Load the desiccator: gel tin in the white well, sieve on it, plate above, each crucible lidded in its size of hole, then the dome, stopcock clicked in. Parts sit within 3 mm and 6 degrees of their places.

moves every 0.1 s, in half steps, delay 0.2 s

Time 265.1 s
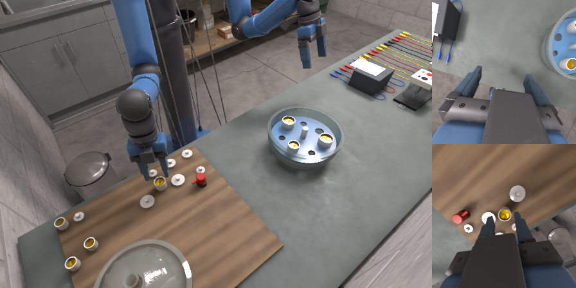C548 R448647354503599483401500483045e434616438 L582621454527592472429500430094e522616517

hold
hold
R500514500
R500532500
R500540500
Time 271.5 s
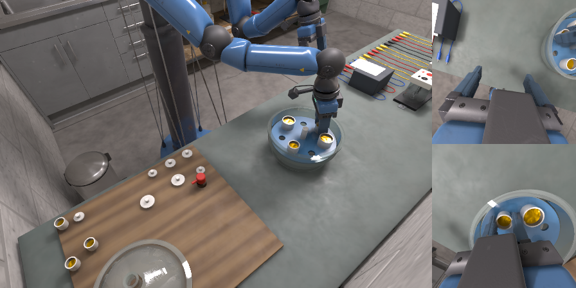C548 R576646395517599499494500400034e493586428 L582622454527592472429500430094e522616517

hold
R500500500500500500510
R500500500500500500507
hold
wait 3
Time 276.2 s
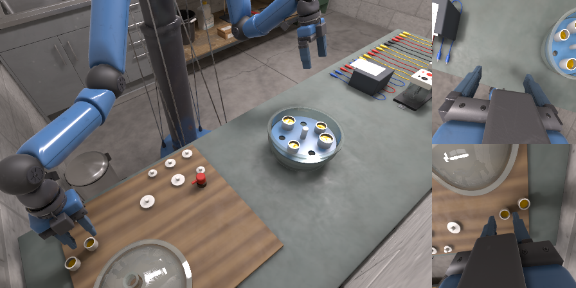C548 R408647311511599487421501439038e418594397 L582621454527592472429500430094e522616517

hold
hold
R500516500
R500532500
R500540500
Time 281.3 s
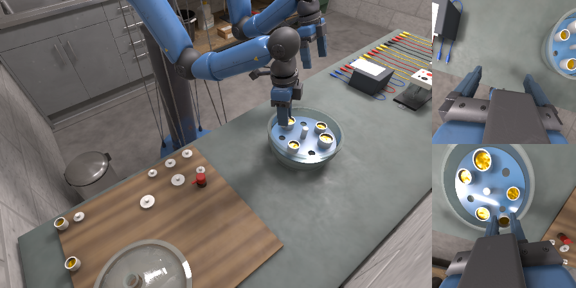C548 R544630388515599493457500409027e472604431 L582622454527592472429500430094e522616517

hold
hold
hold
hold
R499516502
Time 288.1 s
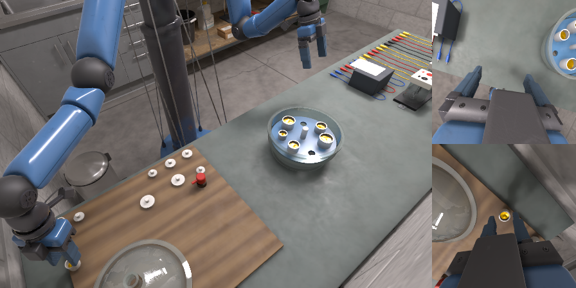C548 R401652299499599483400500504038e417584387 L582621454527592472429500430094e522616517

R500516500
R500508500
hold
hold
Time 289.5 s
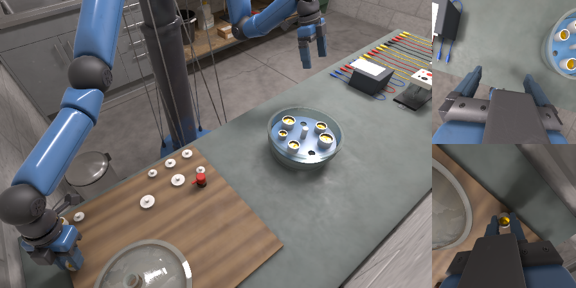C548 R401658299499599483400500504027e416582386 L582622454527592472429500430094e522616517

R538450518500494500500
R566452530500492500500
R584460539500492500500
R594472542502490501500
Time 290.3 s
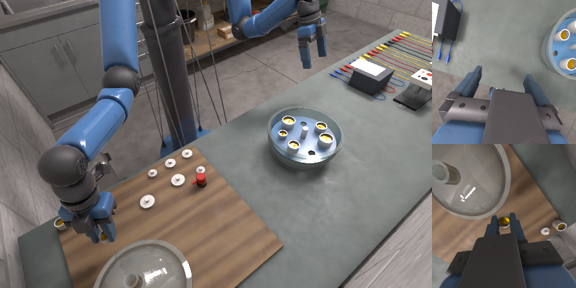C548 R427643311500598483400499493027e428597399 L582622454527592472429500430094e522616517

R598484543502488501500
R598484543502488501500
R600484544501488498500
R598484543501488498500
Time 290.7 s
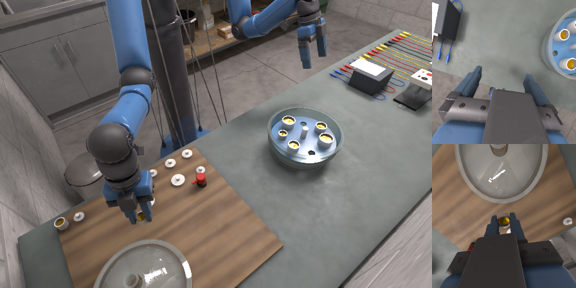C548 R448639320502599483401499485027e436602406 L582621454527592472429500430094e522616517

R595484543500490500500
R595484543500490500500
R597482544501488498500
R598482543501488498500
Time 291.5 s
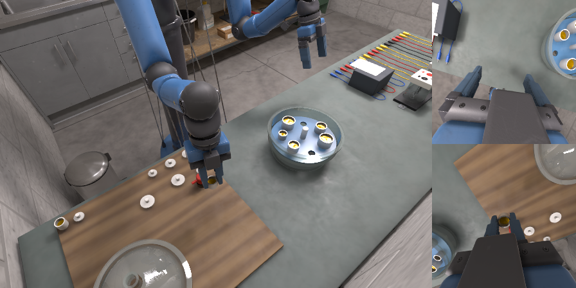C548 R491632339505599483405499469027e452604414 L582622454527592472429500430094e522616517

R595484543500490500500
R597482544500490500500
R597482544501488498500
R596482542501488498500
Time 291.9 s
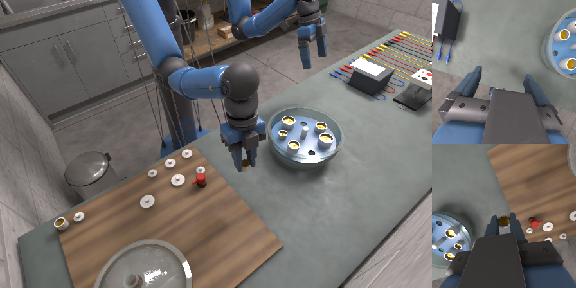C548 R512628349506599484408499461027e462602416 L582621454527592472429500430094e522616517

R596482542500490500500
R597482544500490500500
R597484544501488498500
R595488543501488498500
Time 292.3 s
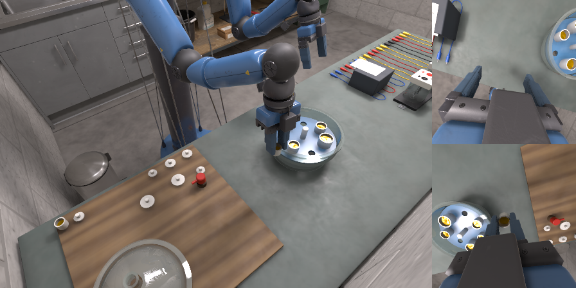C548 R534625358507599485411499454027e473597417 L582622454527592472429500430094e522616517

R594498542498488499500
R590512540498490499500
R570528531501492498500
R546538521501494498500
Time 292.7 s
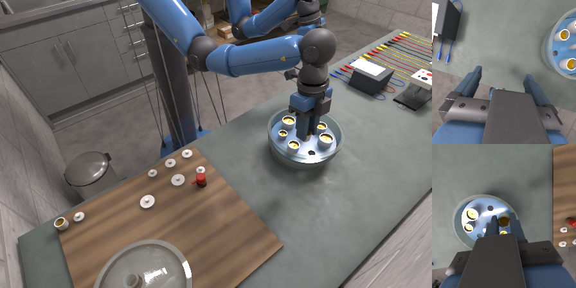C548 R555624368508599485416499446027e485589419 L582622454527592472429500430094e522616517

R522534511
R507524504
R500514500
hold
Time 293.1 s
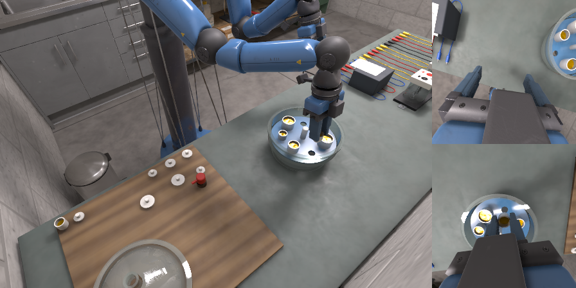C548 R564631372509599486418500443027e491585421 L582622454527592472429500430094e522616517

hold
hold
hold
R500516500
R500534500
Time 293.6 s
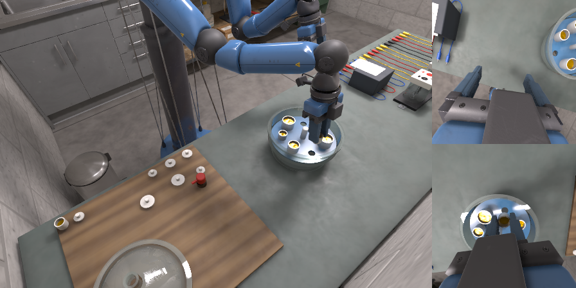C548 R564632372509599486418500443027e490585421 L582622454527592472429500430094e522616517

R498544499
R500544500
R500538500
R500530500
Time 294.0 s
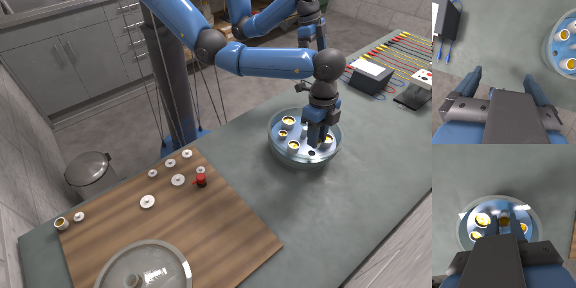C548 R564638372509599486418500443027e490586421 L582622454527592472429500430094e522616517

R499522502
R499514502
hold
hold
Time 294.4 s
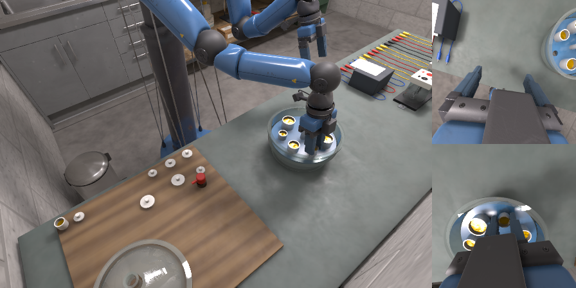C548 R564646372509599486418500443027e490586421 L582622454527592472429500430094e522616517

R500500500500500500510
R500500500500500500507
hold
hold
R500496500
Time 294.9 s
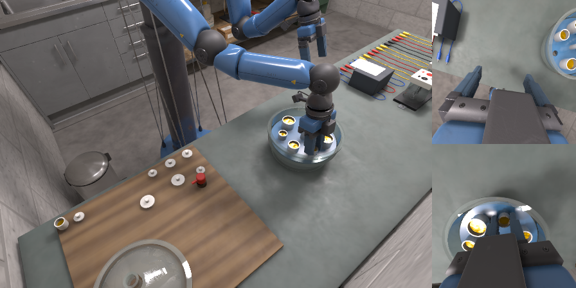C548 R564646372509599486418500443032e490586421 L582622454527592472429500430094e522616517

R500478500
R496454500
R480432495500502500500
R460424490500504500500
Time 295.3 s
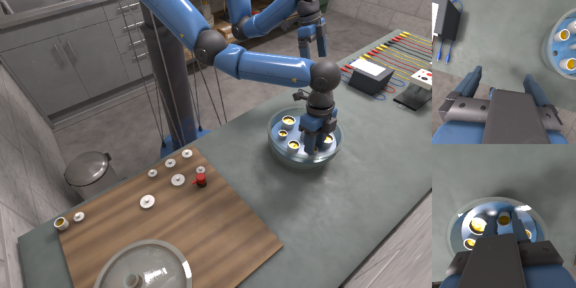C548 R564643372510599486418500443034e490586421 L582622454527592472429500430094e522616517

R430442484500506500500
R405468475500508500504
R391490472502510501500
R389500471501512503500
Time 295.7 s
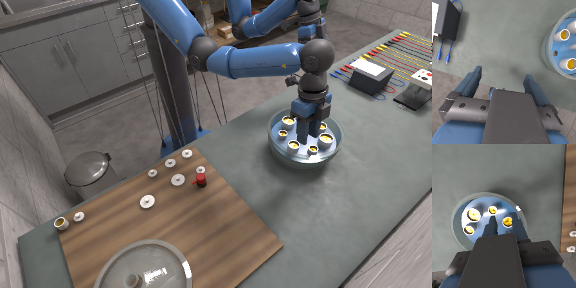C548 R553630369510598485416500446034e485591421 L582622454527592472428500430094e522616517

R388506472501512503500
R390510473500510500500
R393514473500510500500
R391514472501510503500
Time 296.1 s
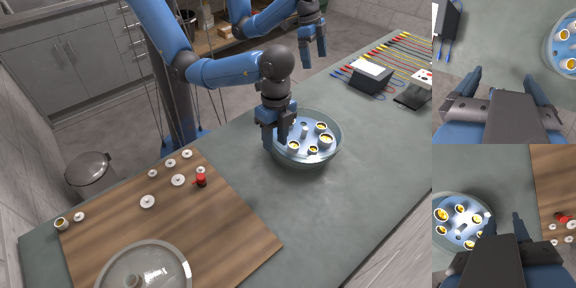C548 R529630363508599485412500453038e471601421 L582622454527592472428500430094e522616517

R389514471501510503500
R391514472499512502500
R393514473500512500500
R393512473500510500500
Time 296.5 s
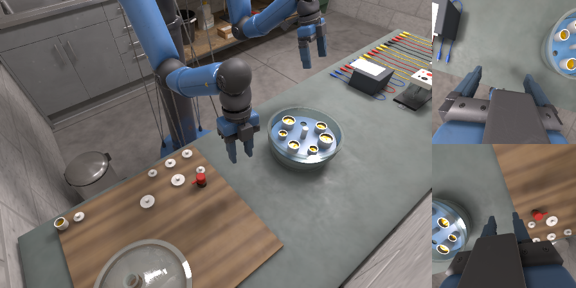C548 R505633356507599485408500460038e458607423 L582622454527592472428500430094e522616517

R393512473499510502500
R393512473499510502500
R392512474499510502500
R393512473500510500500
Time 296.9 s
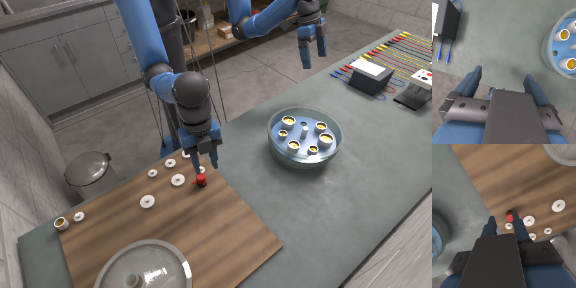C548 R481635350506599484405500468038e447611425 L582621454527592472429500430094e522616517

R393514473502510501500
R393512473501510503500
R393512473499512502500
R393512473499512502500
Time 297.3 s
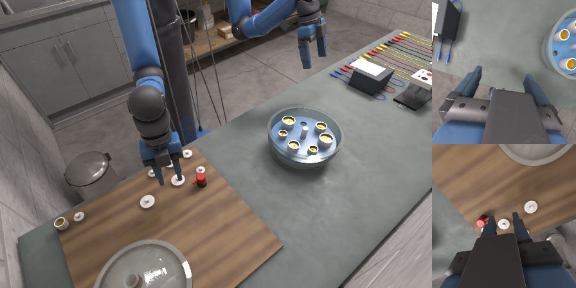C548 R457638344505599484403501475038e439612425 L582621454527592472428500430094e522616517

R393512473499510502500
R393510473500510500500
R393512473500510500500
R393512473499510502500
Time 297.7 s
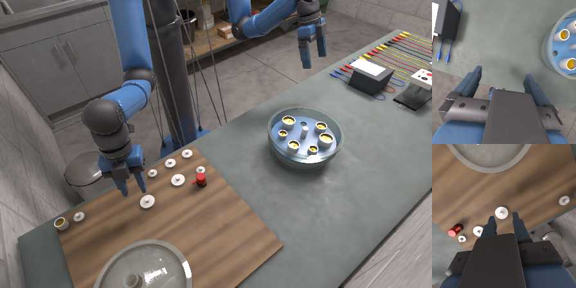C548 R434641338503599483401500483038e432612423 L582622454527592472428500430094e522616517

R393512473499510502500
R393512473499510502500
R393510473499510502500
R397510473499510502500
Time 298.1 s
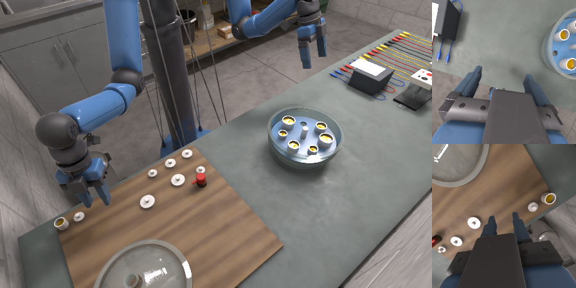C548 R410644332502599483400500490038e424609418 L582622454527592472428500430094e522616517

R413508478500510500500
R430506481500508500500
R450504486499504502500
R467502492499504502500
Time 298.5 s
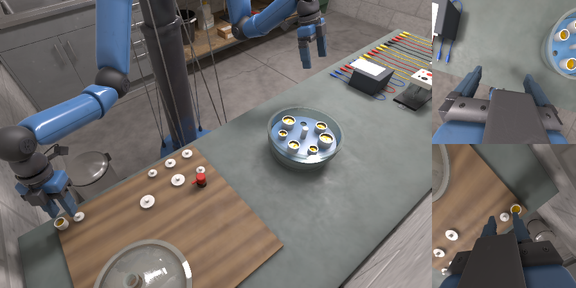C548 R389646327501599483400501498038e415605412 L582621454527592472428500430094e522616517

R486500496
hold
hold
hold
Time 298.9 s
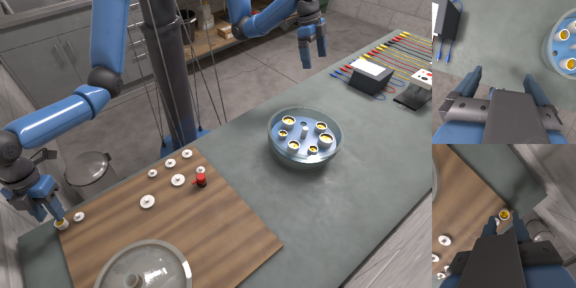C548 R383647325500599483400500500038e412602409 L582621454527592472429500430094e522616517

hold
R500516500
R502532501
R501540503
R500538500
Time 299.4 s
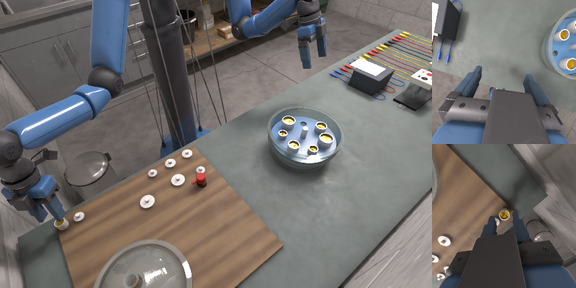C548 R383648325500599483400500500038e412602409 L582621454527592472429500430094e522616517

R500530500
R500518500
R500508500
hold
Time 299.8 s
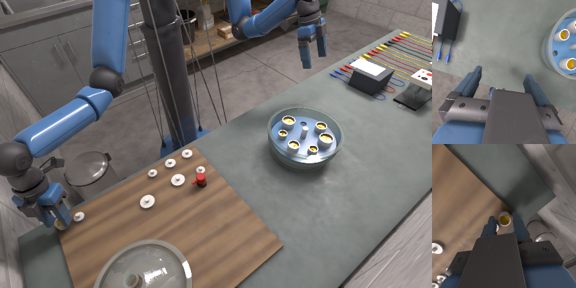C548 R383656325500599483400500500038e412603410 L582621454527592472429500430094e522616517

hold
R499498502500500500483
hold
R500500500
hold
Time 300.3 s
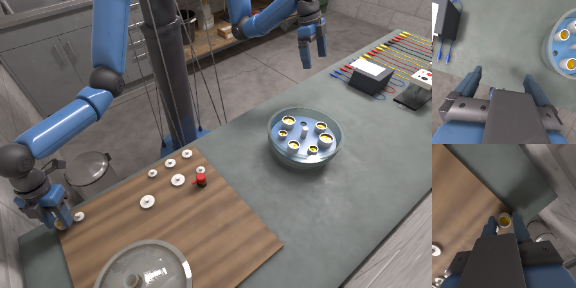C548 R383657326500599483400500500038e412603410 L582622454527592472429500430094e522616517

hold
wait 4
R501500498
hold
hold
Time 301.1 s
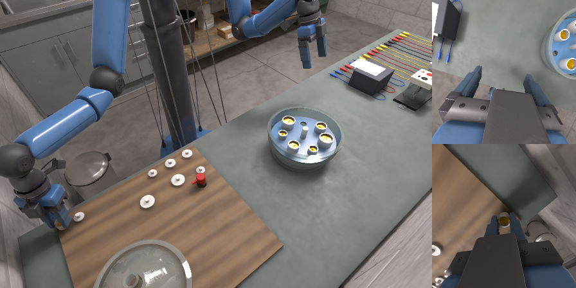C548 R383657326500599483400500500027e412603410 L582621454527592472429500430094e522616517

hold
R502478501
R508454502
R531436507
R557430514500498500500
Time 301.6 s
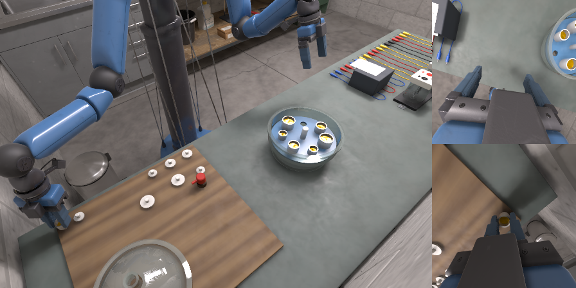C548 R383656325500599483400500500027e412603410 L582622454527592472429500430094e522616517

R582438519
R598454524503498499500
R606466526503498499500
R607474527501498498500
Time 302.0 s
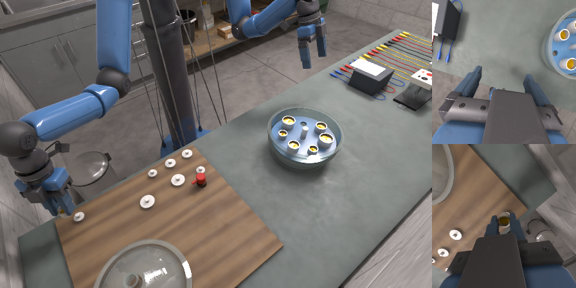C548 R395642328500598482400500499027e417605412 L582621454527592472429500430094e522616517

R606482529501496498500
R607486532
R609488533500498500500
R608492535500498500500
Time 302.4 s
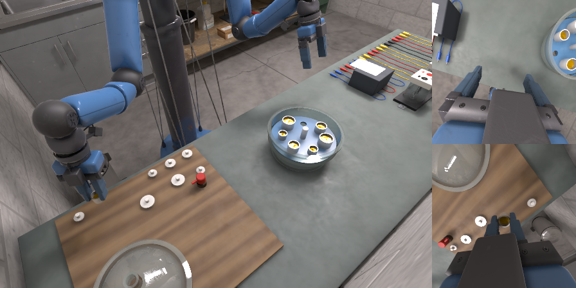C548 R418636334500599483400500497027e426609417 L582622454527592472429500430094e522616517

R608492535
R607494536498498499500
R606492538497496498500
R606492538495496497500
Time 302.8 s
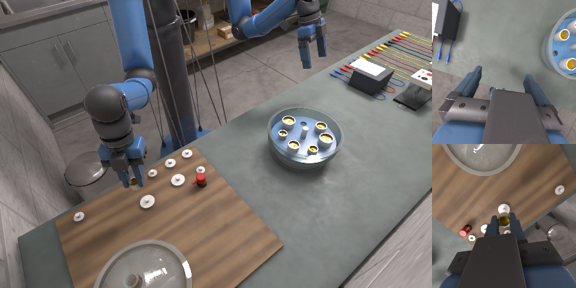C548 R441633341500598483400499496027e434611422 L582622454527592472429500430094e522616517

R606492538496498495500
R605494540498498496500
R603494541498496496500
R602492543
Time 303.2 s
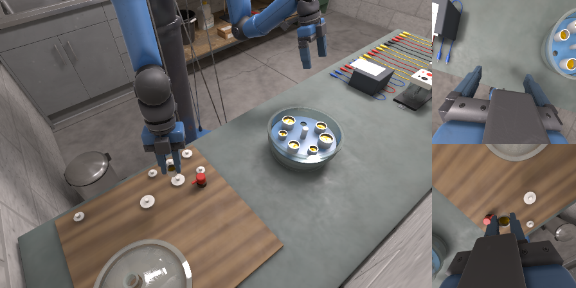C548 R465632349502598479400500494027e441613428 L582621454527592472429500430094e522616517

R601492545498498496500
R601492545
R602492548500498496500
R601492549500496496500
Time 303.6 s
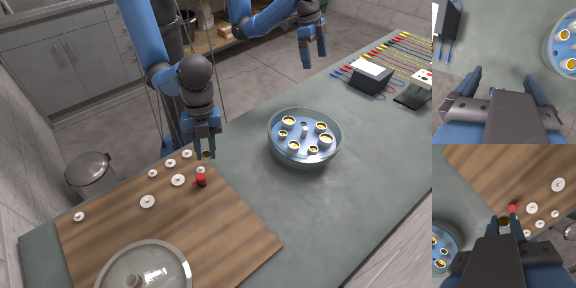C548 R487630359504597477400502492027e447613431 L582622454527592472429500430094e522616517

R601492549500496496500
R600492551
R599492553503498499500
R598492554503496499500
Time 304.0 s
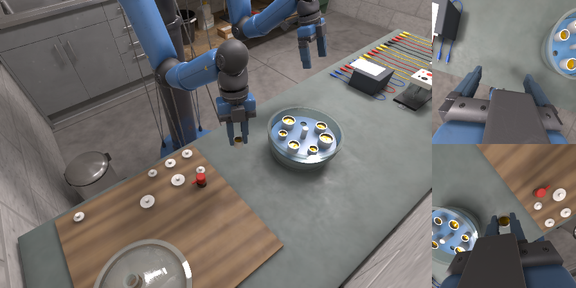C548 R510629370506597477401504490027e456611432 L582622454527592472429500430094e522616517

R595492555504496500500
R594492557505498503500
R593492559504498505500
R592492560506498506500
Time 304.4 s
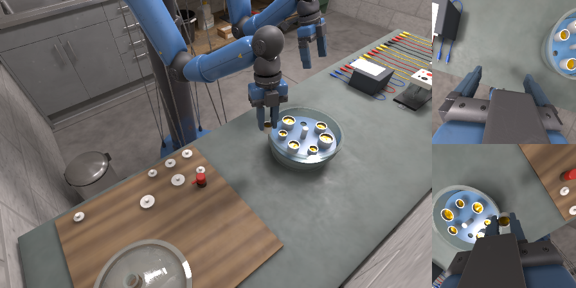C548 R531627381506598479401504488027e468606433 L582622454527592472429500430094e522616517

R592496560505496503500
R589502558502496501500
R574514552
R558522540
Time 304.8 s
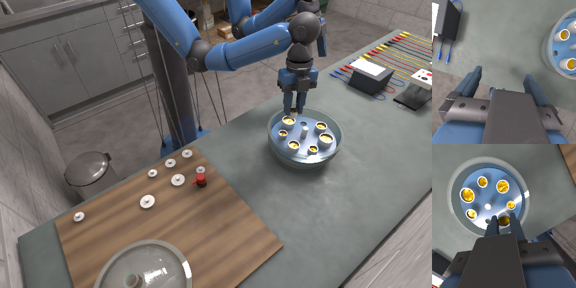C548 R552626395502598483401500487027e483598434 L582622454527592472429500430094e522616517

R533524522
R514522508
R502514501
hold
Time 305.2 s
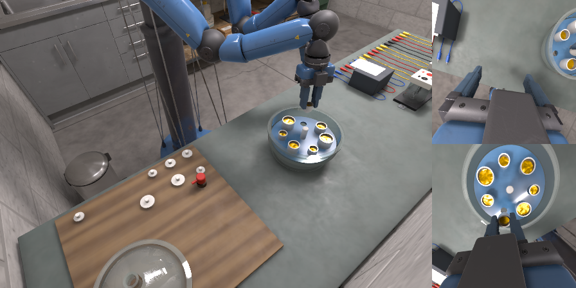C548 R565630403502598483401500486027e490593437 L582622454527592472429500430094e522616517

hold
hold
hold
R499518502
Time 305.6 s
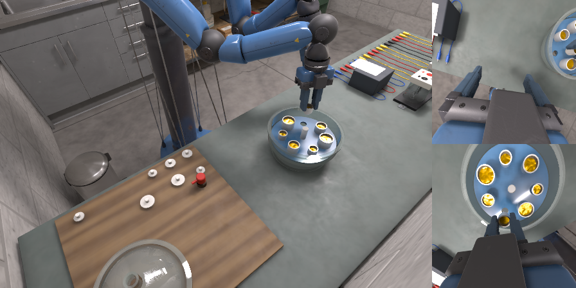C548 R565632404503598483401500486027e490593438 L582622454527592472429500430094e522616517

R497536501
R498544499
R500542500
R500538500
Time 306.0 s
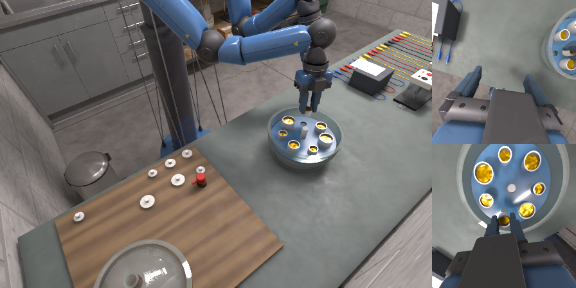C548 R565636404502598483401500486027e489594438 L582622454527592472429500430094e522616517

R500532500
R500522500
R499514502
hold
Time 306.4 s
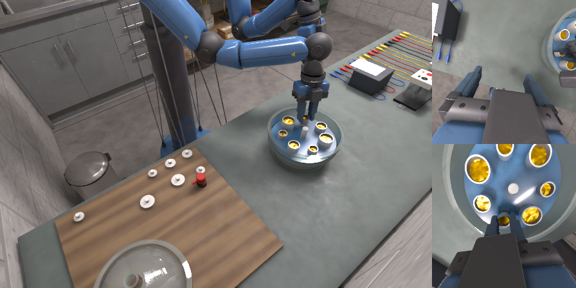C548 R565645404502598483401500486027e488595438 L582622454527592472429500430094e522616517

hold
R500502500502500501510
R500502500502500501508
hold
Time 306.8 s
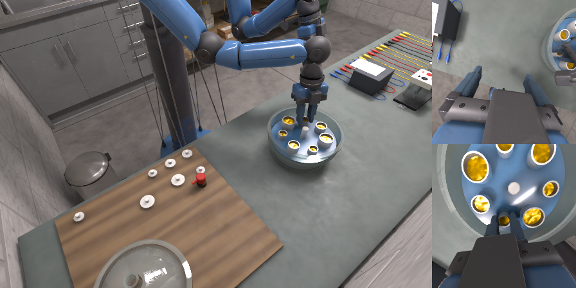C548 R565646404503598483401500486027e488595438 L582621454527592472429500430094e522616517

hold
hold
hold
R500494500
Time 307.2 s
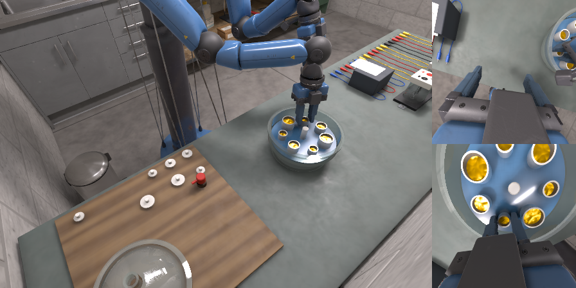C548 R565647404502599483401500486035e488595438 L582622454527592472429500430094e522616517

R500476500
R498454499
R489428496500498500500
R473414491500496500500
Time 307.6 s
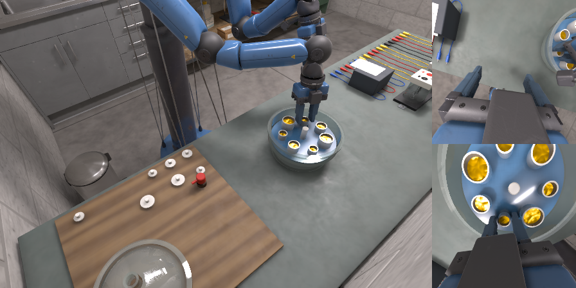C548 R565645404502599483401500486035e488595438 L582622454527592472429500430094e522616517

R443430478500494500500
R416456465498490499500
R401482459496490495500
R398500457496488495490
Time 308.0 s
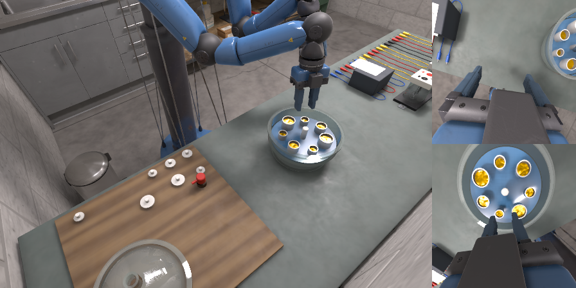C548 R559629401504599483401501483035e486597437 L582622454527592472429500430094e522616517

R398514457495488497500
R399522458497490498500
R399528458499490502500
R398530460501488505500
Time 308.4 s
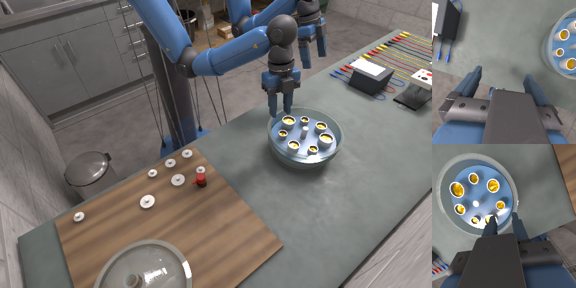C548 R537627392509598481403504474031e469607436 L582621454527592472428500430094e522616517

R400534461504488509500
R402536462504490509500
R402536462503490507500
R402536462501490503500
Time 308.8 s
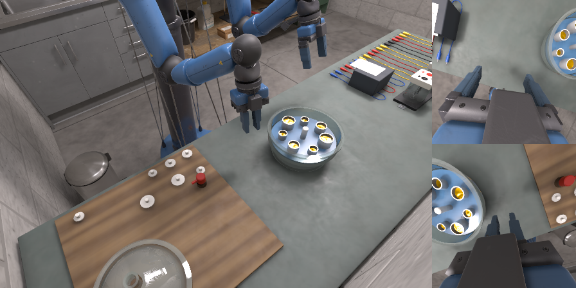C548 R515634383508598483406502466025e455613438 L582621454527592472428500430094e522616517

R403538463500490500500
R408538463500490500500
R419532468499490502500
R436526475499492502500
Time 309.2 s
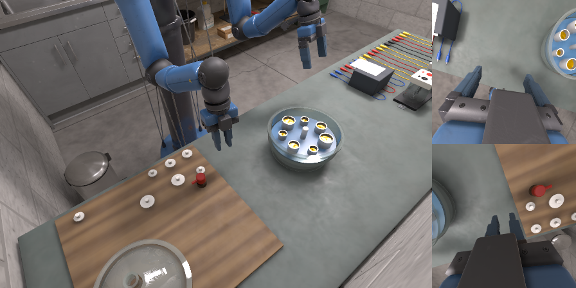C548 R494642375507599485409500459025e443616441 L582622454527592472428500430094e522616517

R455518482
R472510488499498502500
R489504496
hold
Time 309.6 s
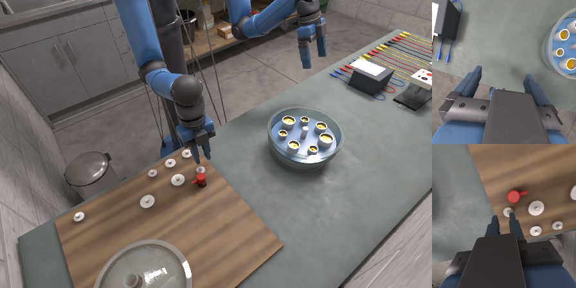C548 R479648369508599485411500453025e438617443 L582621454527592472429500430094e522616517

R500500500
hold
hold
hold
R500514500
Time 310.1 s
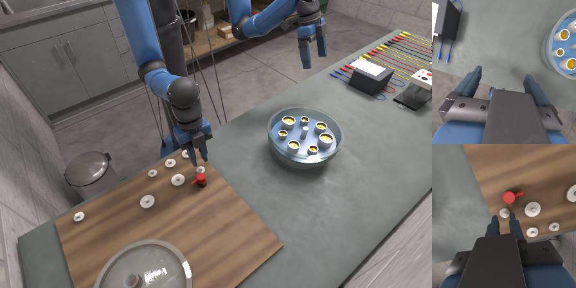C548 R478649368507599485412499453025e438617444 L582622454527592472429500430094e522616517

R499530502
R499540502
R497540501
R498530499
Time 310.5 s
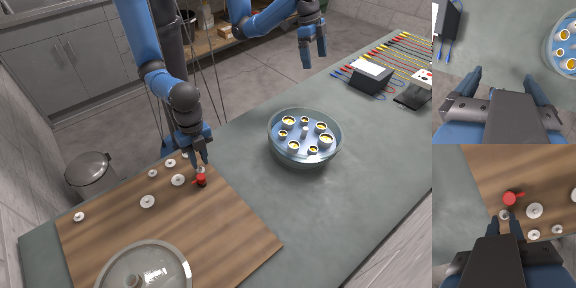C548 R477653368507599485412499453025e437617444 L582622454527592472429500430094e522616517

R500518500
hold
hold
R500500500500500500483
